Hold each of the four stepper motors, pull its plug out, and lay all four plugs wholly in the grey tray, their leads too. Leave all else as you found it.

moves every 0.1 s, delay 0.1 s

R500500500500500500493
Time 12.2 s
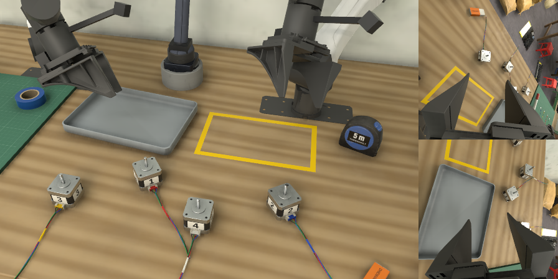C540 R456603404545583466505460408075 L536588379477577440415454473075

R498501498500499503500 L495498500503497505500
R494503496499497507500 L487496499507491514500
R491504493498494511500 L480496498513484523500
R489505490497491514500 L473495497519476531500
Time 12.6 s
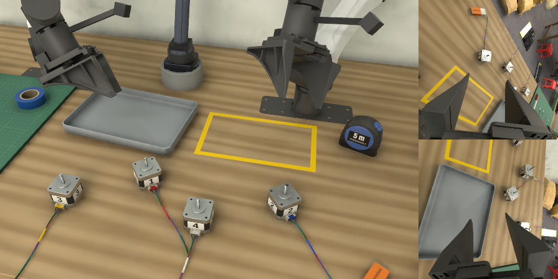C540 R456604404544583467506460408068 L536589379477578441417453470075

R488503486495488517500 L467493496524470537500
R486502483493485520500 L463493496527465540500
R486503482493482523500 L461494497530463541500
R486504481492480525500 L461495497532462540500
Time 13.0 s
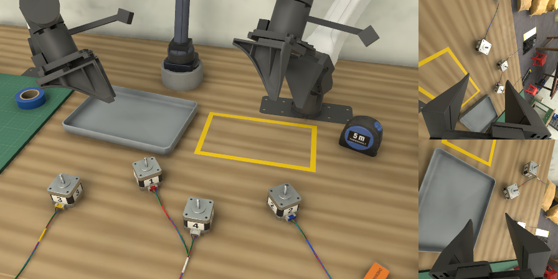C540 R454605401537587467518459411068 L530589378470582450438444445075

R485504479492478526500 L462495497534461539500
R484504478492478527500 L462495497535461537500
R483504478492478528500 L461495497536461535500
R483503477492478528500 L461494498537461534500
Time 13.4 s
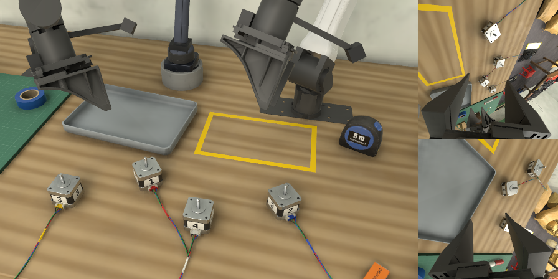C540 R452605395525591466540458418068 L522589376461584462477451416075

R484503477492478528500 L461494498538461532500
R484503477492478528500 L461493497539461531500
R485502476492478528500 L461493497540461530500
R485501474491478528500 L461492496541462529500
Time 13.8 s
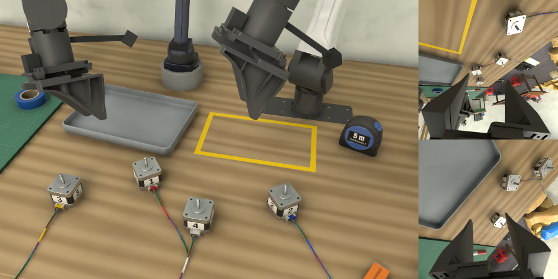C540 R449606389512592462561463430068 L514589375452583473515478404075

R486500471490478528500 L461491496542462528500
R489499467488479527500 L462489495543463527500
R490499465487479526500 L462488495543463525500
R491499463487480525500 L462488494544464524500
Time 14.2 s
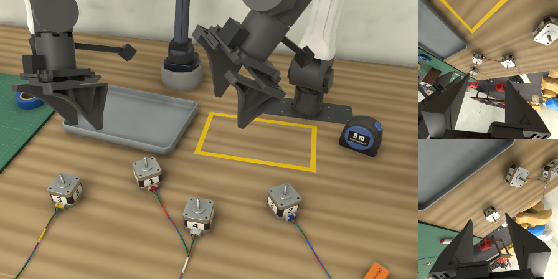C540 R446606383500590457579473444068 L507589373442580484546516413075

R492499462487481524500 L462487493545464523500
R492500461487482523500 L462486491547465522500
R492504464489483522500 L463489492549465521500
R491509470491484520500 L465493494551466519500
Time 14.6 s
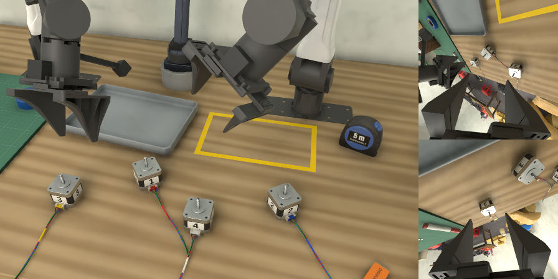C540 R444608376490585449590485459068 L499589372433574493563552442075

R490513475494487518500 L466495495551467518500
R489514479496489515500 L468495495550469516500
R490515483497492513500 L471496495546472514500
R490514487 L476500496541477512500
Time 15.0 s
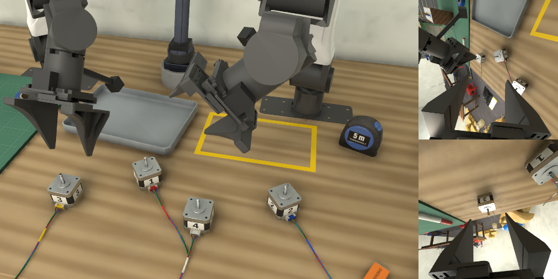C540 R442610370485581444595496469068 L491588370424565501564575485075

R491513491 L482502497533483509500
R493511495 L488503498
L493503499
L496502500509496503500
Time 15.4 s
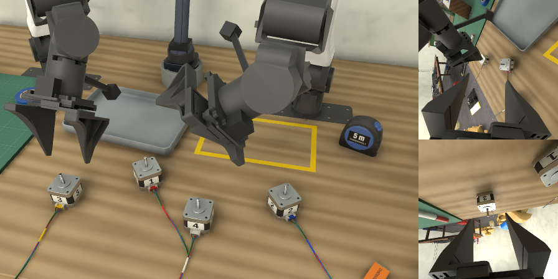C540 R441612368483579441596500473068 L487589370419559506559579516075

R495509499501500503500
L499503500
hold
R497512497501499502500
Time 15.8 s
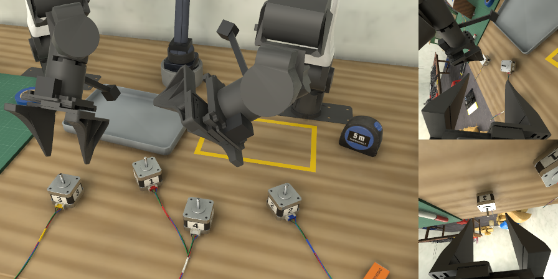C540 R441612368483579441596501473068 L486589370418557506557579520075

R499517492500498499500
R498525487500498498500
R496534483500498497500
R494540483
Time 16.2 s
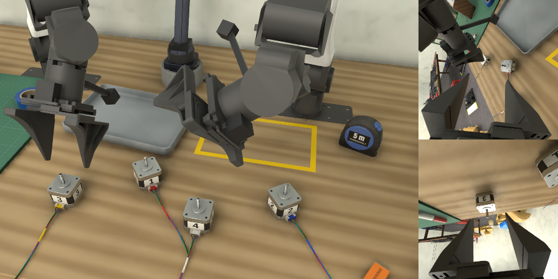C540 R440614366483579441596500473068 L486589370418557506557579520075

R494542484501498498500
R495538488501498499500
R497531491501498499500
R499524495501499500500
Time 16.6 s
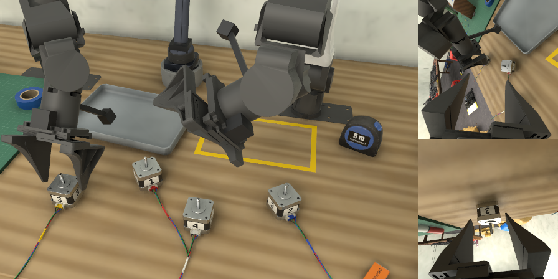C540 R438623363484580442596500473068 L486589370418557506557579520075

R499517497501499500500
R499513499
hold
R498510502502499500500
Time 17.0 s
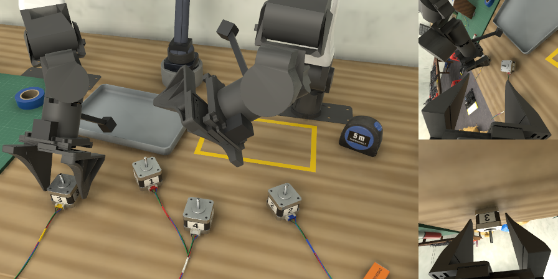C540 R438626362484580442596499473068 L486589370418557506557579520075

hold
R498510503502499500460 L500504501503500501463
R498510503502499500460
R498510503502499500460
R497510503502499501460
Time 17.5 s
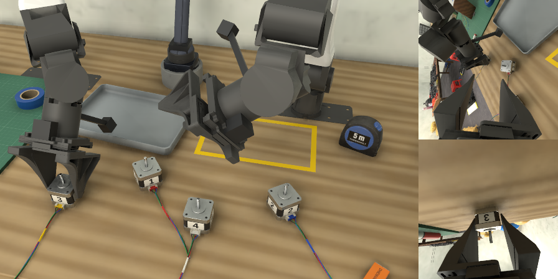C540 R439626361485580441596499474041 L486589370418557506557579520043

R497510503502499501490
R500495501501498499490 L493503498502500501500
R504472499499497496490 L482501494500501500500
R510451501498494490500 L468499491499503499500
R518432506497490483500 L454498490499505499500
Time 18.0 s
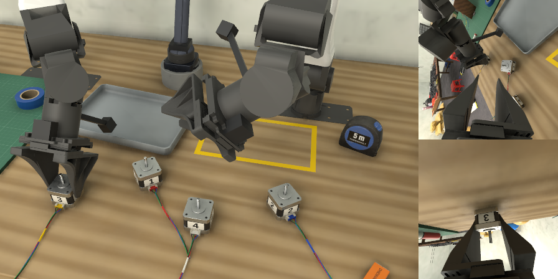C540 R439626361486580442597499474041 L485589370418557507557579520038

R527418513496484474500 L441495489498508500500
R536413520494479463500 L436496489497508500500
R542417526492475456500 L439500491498507500500
R544426531492471452500 L448506493499505500500
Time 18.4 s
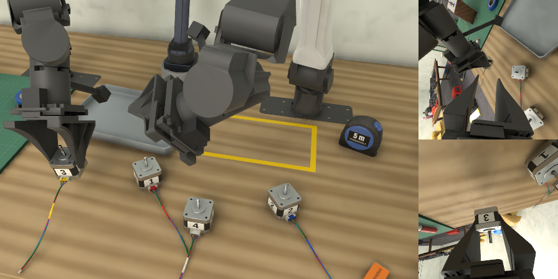C540 R443611366505581441597481483041 L471588369419557513558580515038

R541441534493472454500 L461510496
R534456534496475458500 L474514498501501498500
R527465524496481467500 L484514499
R519471513495488476500 L490512498501499498500
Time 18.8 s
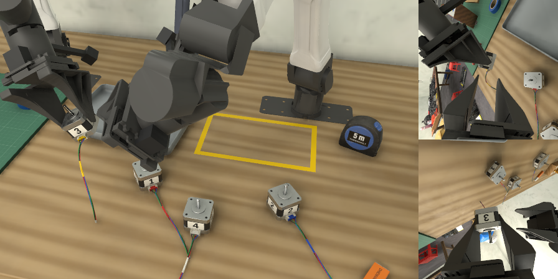C540 R450598374543571445586449500041 L461590369420557518559580512038

R513474504493493484500 L493509497
hold
hold
L496507497
